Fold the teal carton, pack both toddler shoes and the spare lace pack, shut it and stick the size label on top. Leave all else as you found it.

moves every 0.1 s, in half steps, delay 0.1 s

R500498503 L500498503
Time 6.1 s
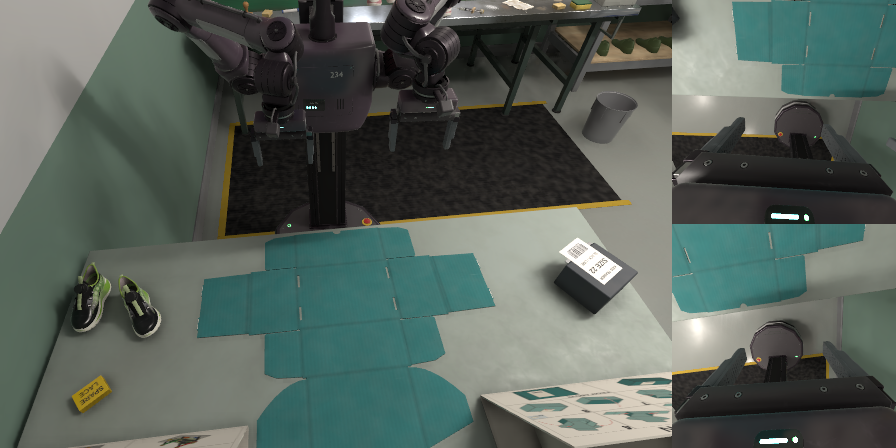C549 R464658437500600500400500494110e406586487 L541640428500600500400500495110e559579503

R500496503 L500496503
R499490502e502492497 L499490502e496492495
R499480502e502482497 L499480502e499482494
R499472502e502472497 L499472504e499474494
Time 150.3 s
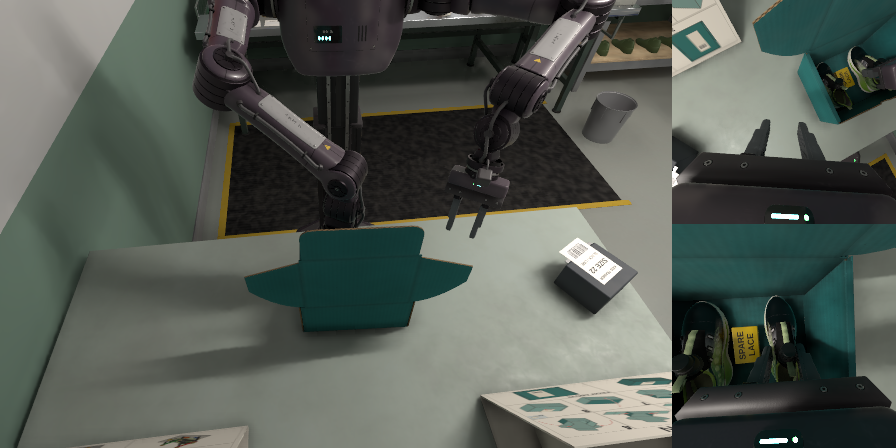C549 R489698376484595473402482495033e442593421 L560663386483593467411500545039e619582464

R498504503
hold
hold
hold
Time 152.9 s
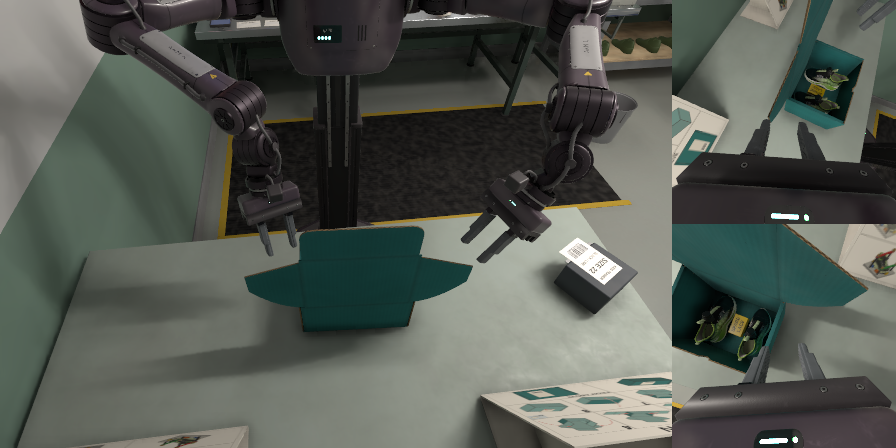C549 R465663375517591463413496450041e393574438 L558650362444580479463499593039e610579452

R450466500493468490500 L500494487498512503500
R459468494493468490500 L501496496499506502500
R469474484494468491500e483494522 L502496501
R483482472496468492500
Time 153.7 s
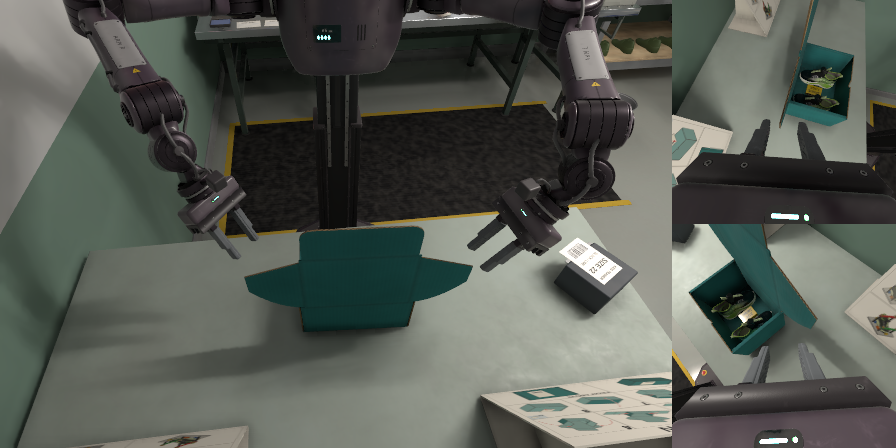C549 R452652366548584473449502414041e383573449 L559649358440578484474500597039e604577446

R497488465495468494500
R497488465496468495500
R498488466496470495500
R499492474496478495500
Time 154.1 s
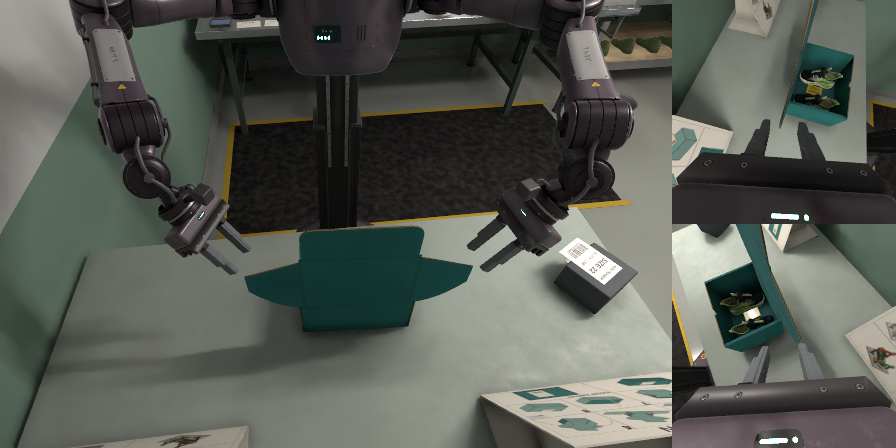C549 R451650357557580485473501404041e390572441 L558649358440578484474500597039e604577446

R500494487498488496500
R500496497498494499500
hold
hold
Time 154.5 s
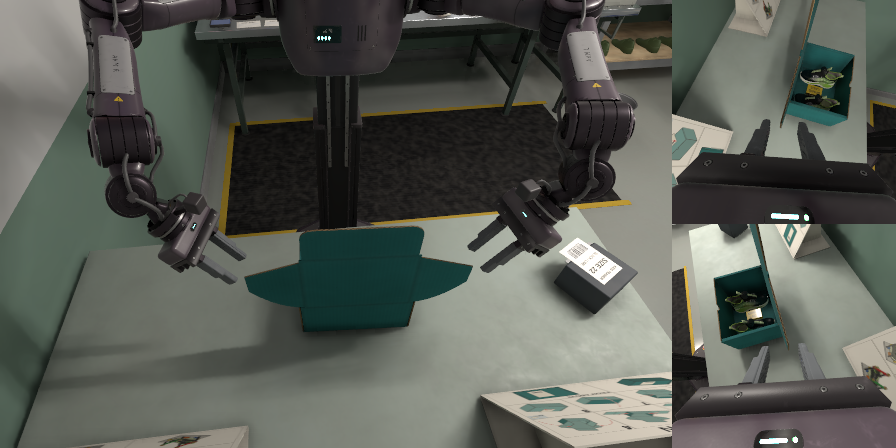C549 R451649352561579491484500401041e396572436 L559649358440578484474500597039e604577446

hold
hold
hold
L499500504
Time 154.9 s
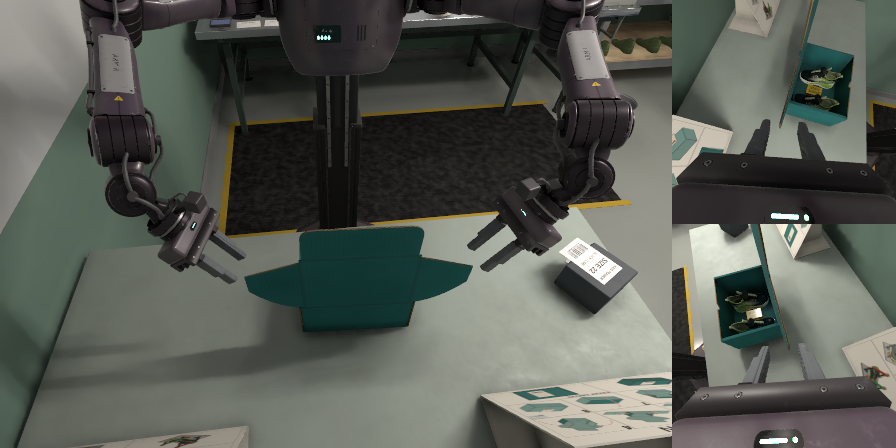C549 R451649353561579490484500401041e396572436 L559649358440578484474500597039e604577446

R502498504 L496498505
hold
hold
R500500503 L499498504
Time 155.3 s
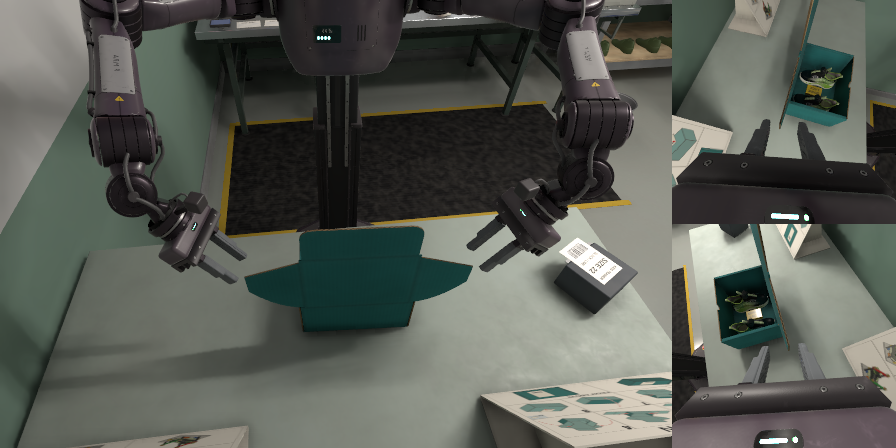C549 R451649352561579490484500401041e396572436 L558649358440578484474500597039e604577446

hold
R506506502500500500493 L495506504500500500495
R513516503500498500500 L486518502498502499500
R524530501500496500473 L476532499498504499475
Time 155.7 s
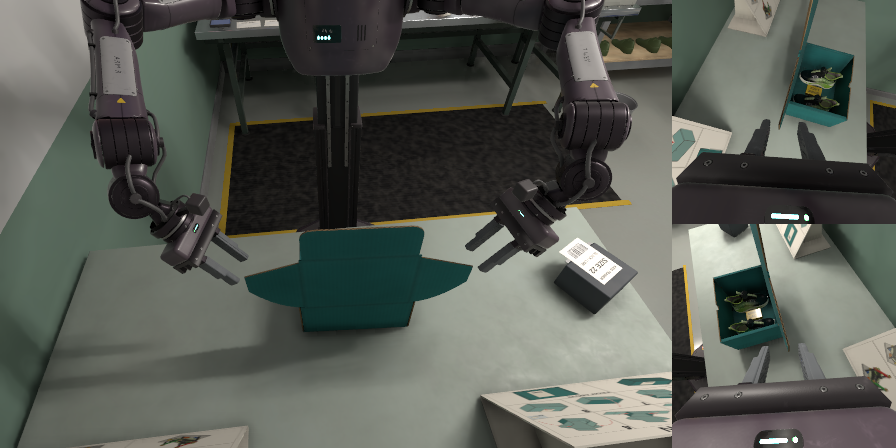C549 R452650352561579491485500401041e397572436 L557650358440579484474500597039e604578446

R536546500500496500500 L465546496500506500500
R533540500500496500460 L468540499501506498476
R514518505500496500500 L484520505501504498500
R503502512500496500500 L496506512498502499500
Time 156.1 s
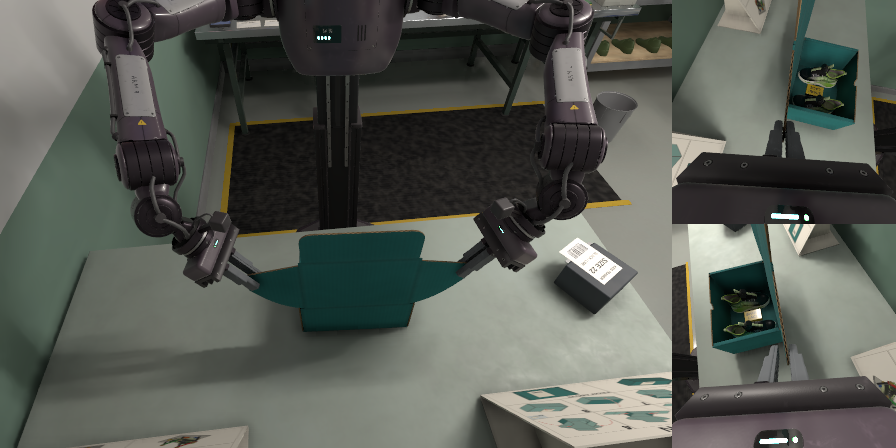C549 R459658352561579493488501401007e401577432 L551658357440579487479500598003e599582442

R497498513 L498504516
R499498514500504503500 L498506516501496498500
R501498516500512503500 L497506518501488498500
R503500522502520501500e474498518 L493506525502480497500e529504525
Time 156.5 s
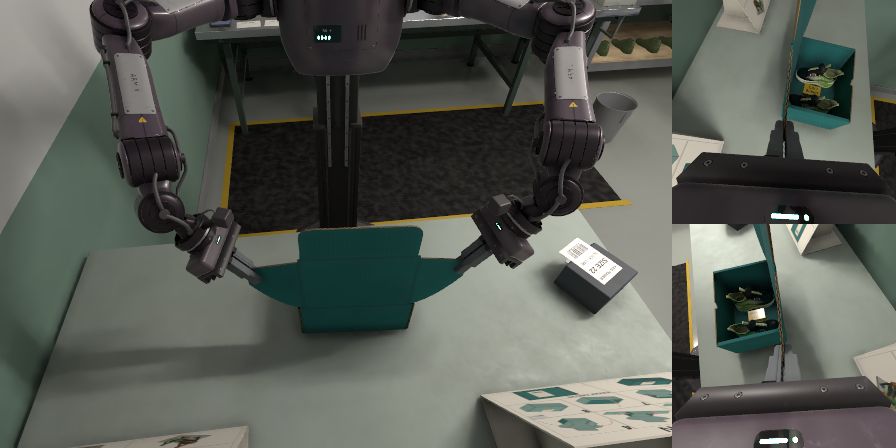C549 R459658354561579492487500401002e400577433 L551658359440579485477501597002e601582444

R505500529503528502500 L490506533502472497500
R509500532503534502500 L489506534502468497500
R510500530503534502500 L489506531502466497500
R512500527503534502500 L485506529502466497500
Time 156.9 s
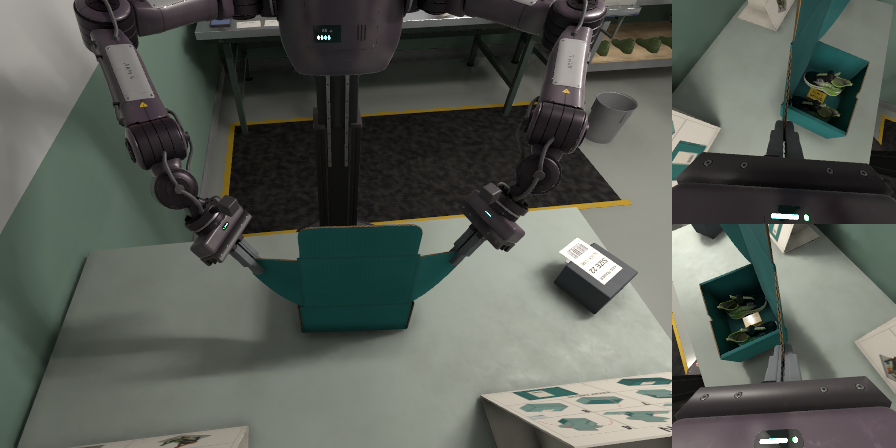C549 R459658360557579478464500407002e390577440 L549658364446579472456501590002e610584453

R513500523503534502500 L485506526505466496500
R514500521503532502500 L485506523505468496500
R516500522503532502500 L485506523502468497500
R517500521503534502500 L483506522502466497500
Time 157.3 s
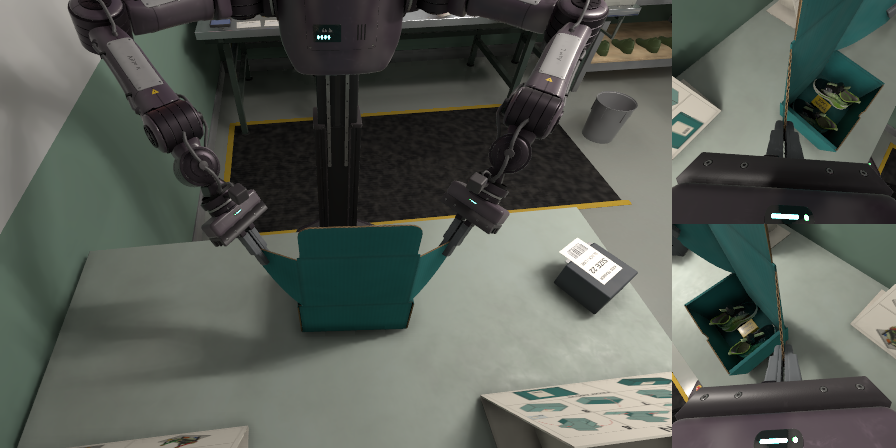C549 R462658364549580464441500419002e385579446 L546657368455580460433501575002e615586459

R517500521503534502500 L481506521504466498500
R518500519503532502500e513494487 L481506521504468498500
R519500517504532501500 L481506518504468498500e486500482
R521500516504534501500 L479506517505466496500e483496472
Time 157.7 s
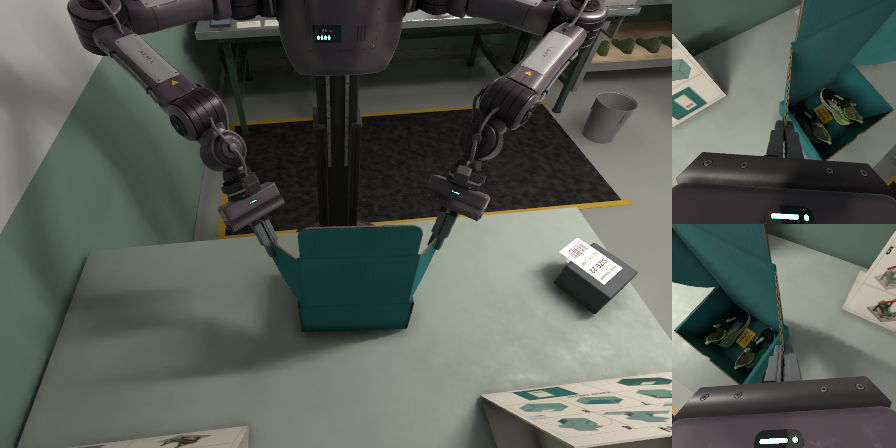C549 R466658368537580453422500438002e384579447 L542657372468580450416500554002e616587461

R522500514504534501500 L479506517505466496500
R523500513506532502500 L481506515505466496500
R523500510506532502500 L479506511506466499500
R524502511504532501500 L479508511504466498500
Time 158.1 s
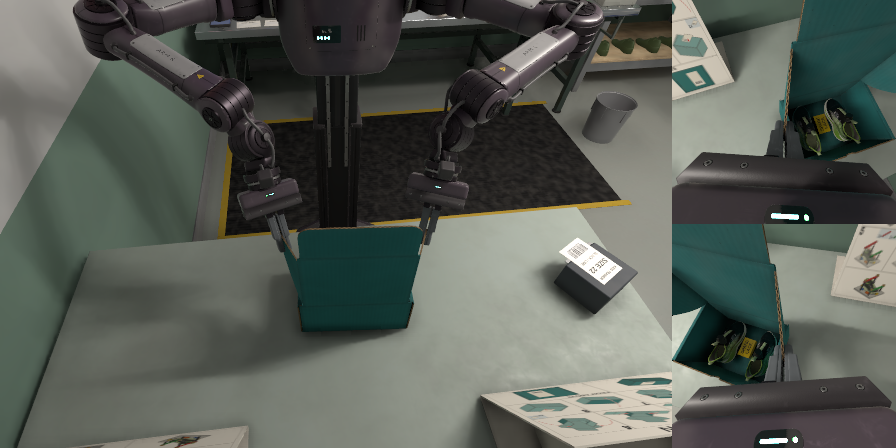C549 R470658371523581446408501461002e389579442 L537657374483581444404500530002e612587455

R524502511504532501500 L479508511504466498500
R524500508504532501500 L478508509506466499500
R525500507504532501500 L480508507506468499500
R521506511503528500500e555500467 L483514512503474500500
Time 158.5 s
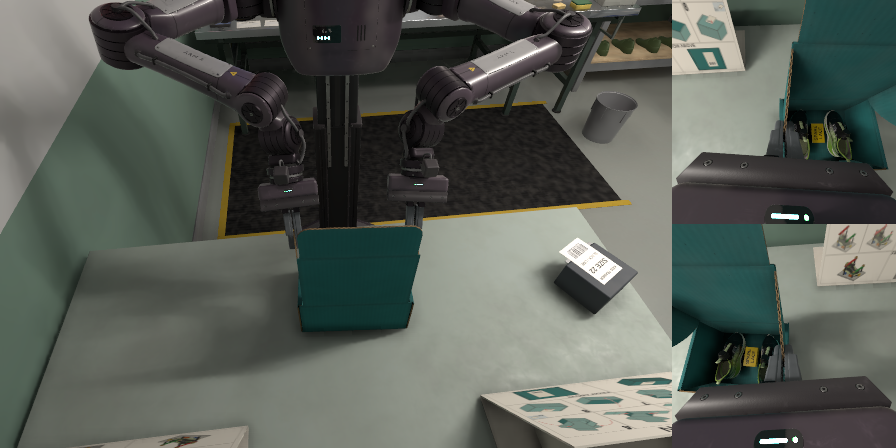C549 R475658372508582443401500487002e399579433 L532657375498582443400500503002e603588446

R513518523498518499500 L489524524497482500500
R505530529493508500500 L496536532493490500500e491514496
R502538534491502498500 L498546536493496500500
R500544533493500500500 L500550533491498498500
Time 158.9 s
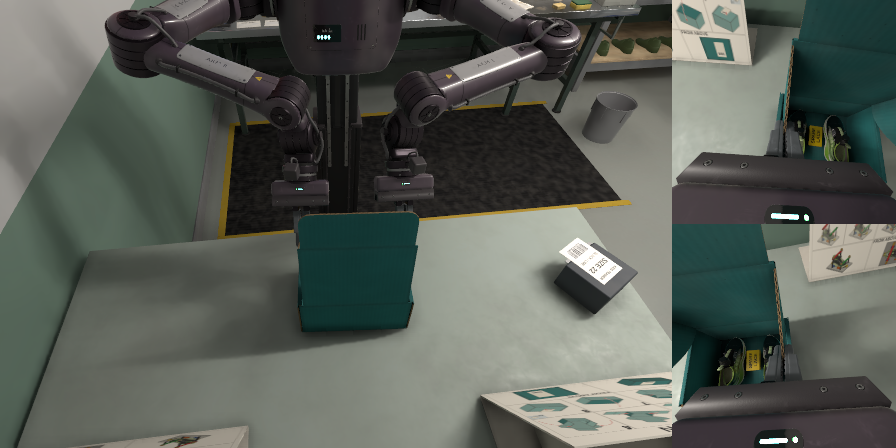C549 R477662377501578437400501499003e407581429 L529662379505578438400500492003e597590441

R500548530491498498500e487544510 L503552530491500498500
R499544524493498500500e486546512 L505548524492500497500
R499534517497498500500e490536510 L502538517495500496500
R500522510500500500500e495524506 L503526510
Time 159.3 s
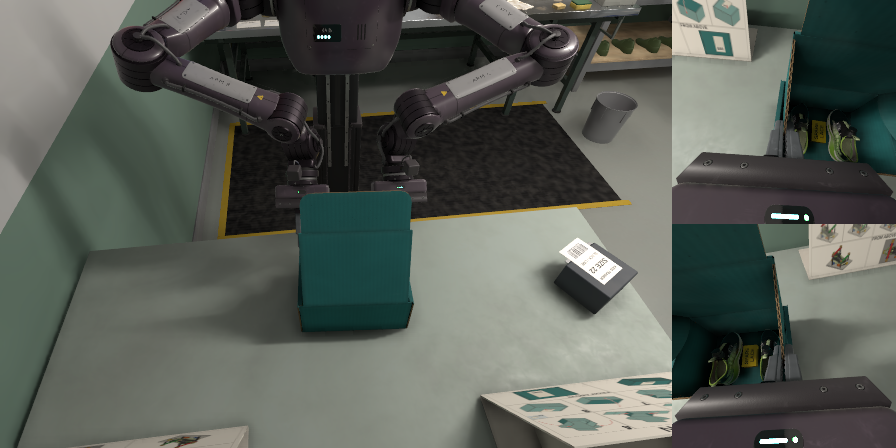C549 R477671382502572430400501499003e405589430 L529671385505572431400499492003e599595444

L504514505
hold
R498504503
hold
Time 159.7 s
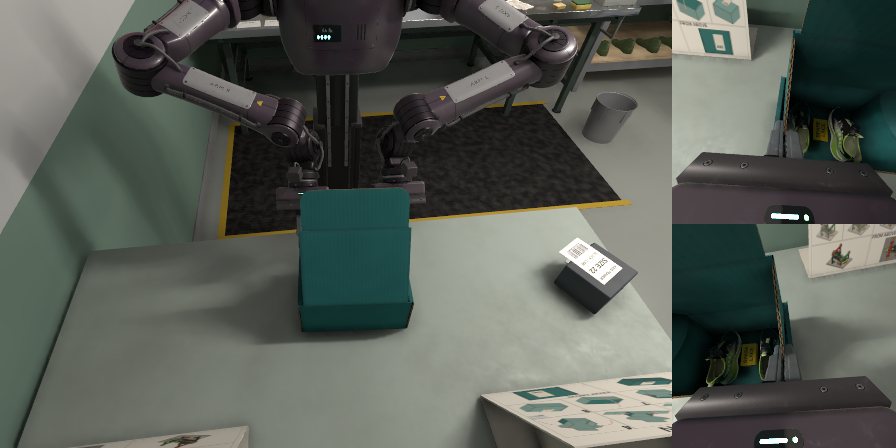C549 R477673383502571429400501499002e404592431 L529672386505571430400499492002e599596444

hold
R500502503504500501523
R498500506504502501500e499516504
R498488519e493526510
R499470532e490530513
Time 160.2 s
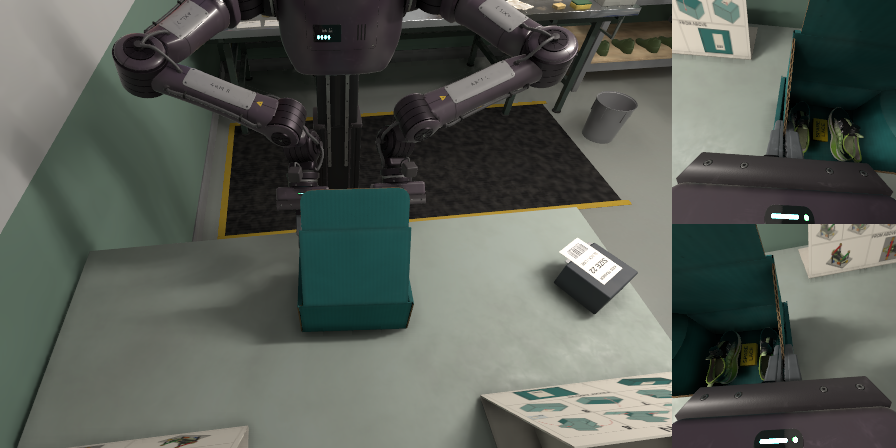C549 R477673383501571430400501499002e403594432 L529672386505572430400499492002e599596444

R496452535501492498500e468520526 L506506502500498497500
R487450527500482500511e446494537
R477454510502472501500e430464549
R474460498502466501500
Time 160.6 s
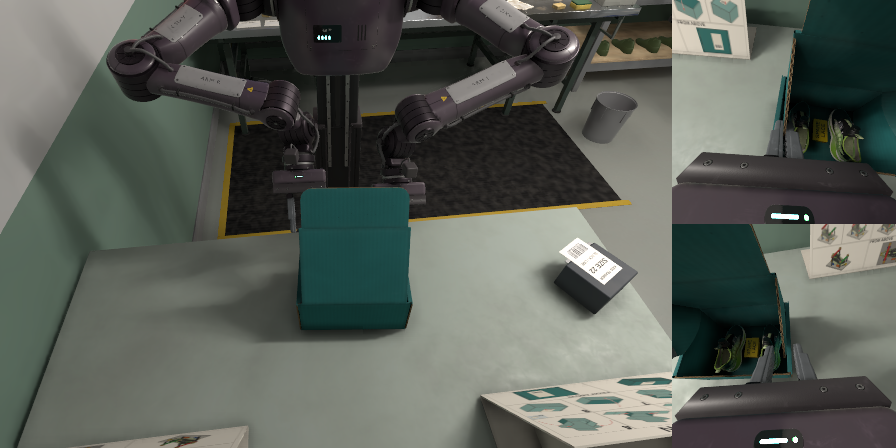C549 R476665389505572431400501493027e396597437 L529673386504572430400498493002e600596444

R475464493502464501500
R475464493503464500500
R475464493500462500500 L504502501502498497500
R476464495500462500503
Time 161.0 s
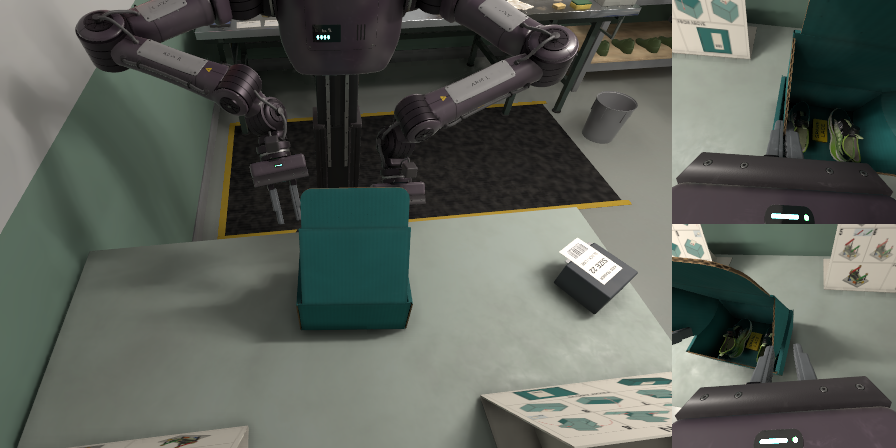C549 R470656388523573436406500467027e381588451 L529673386504572430400498493002e600596444

R475464496502462501500
R474464495502464501507
R478464493502464501500
R483468492500464503504
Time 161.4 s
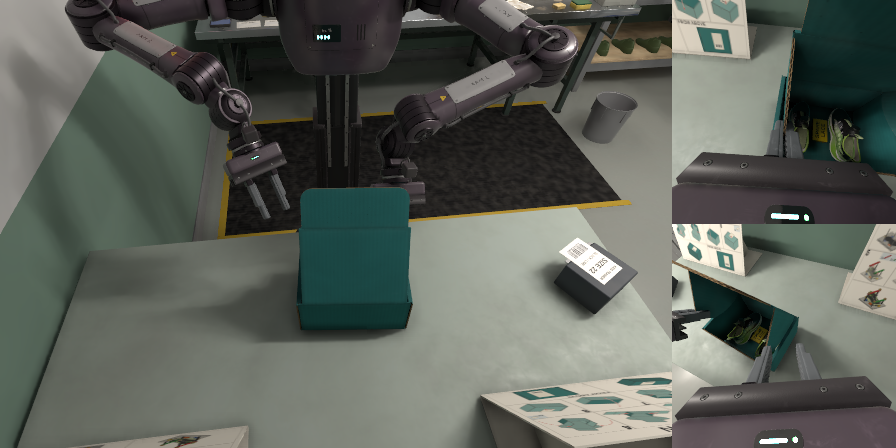C549 R464648387540573445419500441034e373584464 L529673386504572431400499492002e600596444

R495468486498464506500
R508468483498464509505
R520468477497466510500
R524470475496466512504e525478451
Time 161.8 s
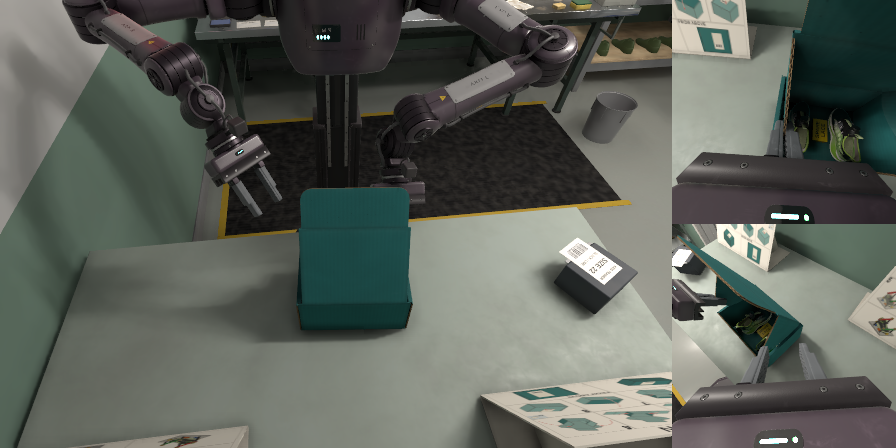C549 R462641383551575458439497421043e373582464 L529673386504572431400499492002e600596444

R527470475495466514500e527476448
R528468473495468514505
R528470473493468512500
R527470475493466512506
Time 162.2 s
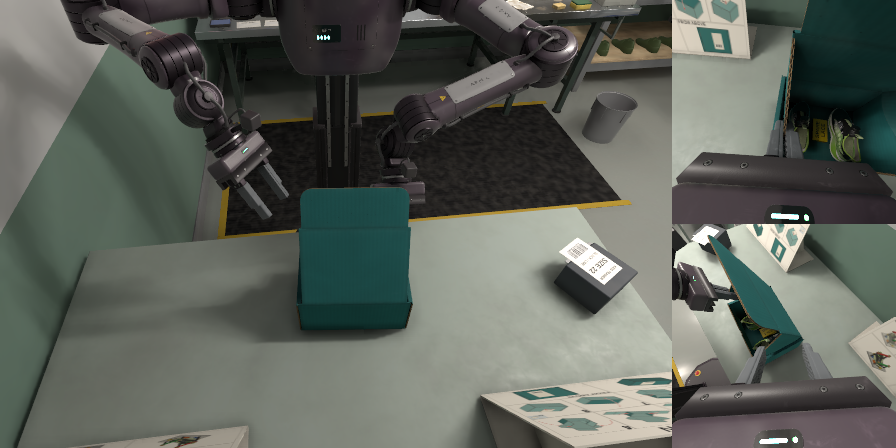C549 R468634377553579469462489408052e379577453 L529673386504572431400499492002e600596444

R527468475495466514500
R528470473496468512509
R534476475494470511500
R543484480496474509512
